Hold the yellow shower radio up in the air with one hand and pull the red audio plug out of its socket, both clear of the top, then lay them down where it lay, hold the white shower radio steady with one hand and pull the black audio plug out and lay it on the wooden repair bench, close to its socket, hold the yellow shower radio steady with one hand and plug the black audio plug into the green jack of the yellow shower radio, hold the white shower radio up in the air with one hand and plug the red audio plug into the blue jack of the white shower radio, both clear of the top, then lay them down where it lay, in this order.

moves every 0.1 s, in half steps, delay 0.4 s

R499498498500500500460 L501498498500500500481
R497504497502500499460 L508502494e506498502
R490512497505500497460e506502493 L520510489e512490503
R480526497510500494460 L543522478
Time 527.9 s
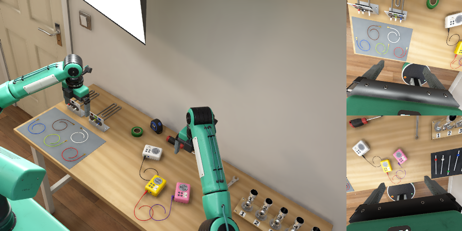C541 R545727451500600499581500442110e559710368 L426732513499600499581500442110e344715488

R470540496515498491460e513490473 L568534468500498500500e534466511
R464552497517498490477e517492467 L587544461e545448510
R460554496520498489500e513510474 L589546459500498500500e561462512
R455558497520498489500e506534485 L592552456498498499500e575502514
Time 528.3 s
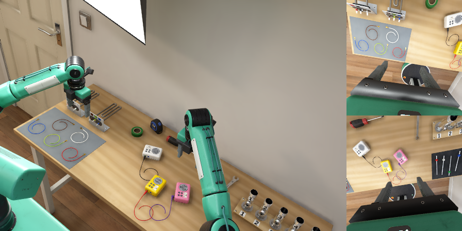C541 R543729451502600502581500442060e560710367 L428734512499600499581500442091e345714489

R457560499520498489500e503538488 L594554459498498499500e584520512
R457558499520498489500e503534490 L594552459498498499500e586522504
R455558498520498489500e500534492 L594550459500498500500e592522506
R453556496520498489500 L594550459500498500500e592526497
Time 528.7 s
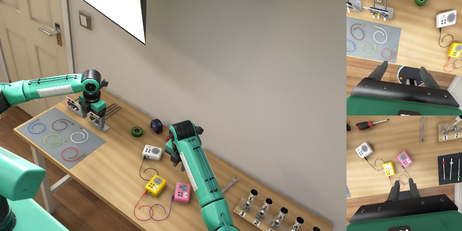C541 R535740451510599514582500443026e563710361 L446743504499600499582500443091e354707491

R455554497520498487500 L592550458500498500500e591526493
R455556498520498487500 L592552458e590522489
R455556498520498489500e488554505 L592552458500498500500
R455556498520498489500 L594550459
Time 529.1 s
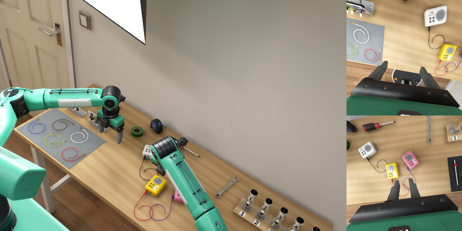C541 R526753451518594528583500444026e563718358 L465754496498600498583500444091e371711492

R455556498520498489500 L592550458498498499500
R455554498520498487500 L592552458
R455556498520498487500 L591552460500498500500
R455556498520496489500 L591550460500498500500
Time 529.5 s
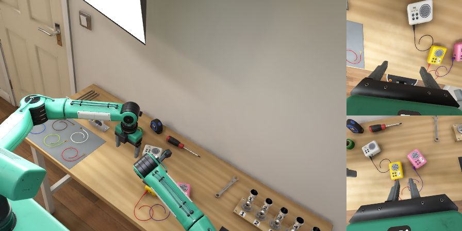C541 R517765451526588540584500445026e562726358 L485766487497600497584501445091e390715489

R457554497520498489500 L589548461
R464542497517498490500 L573540466501498498500
R471530499512498493500e485524509 L552530474501498498500
R484516500507500496500 L528516489
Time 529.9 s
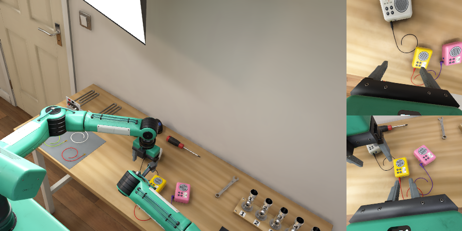C541 R508777451533578553584500446026e559736360 L504777479497600496585501447091e410721482

L509504496
hold
hold
hold
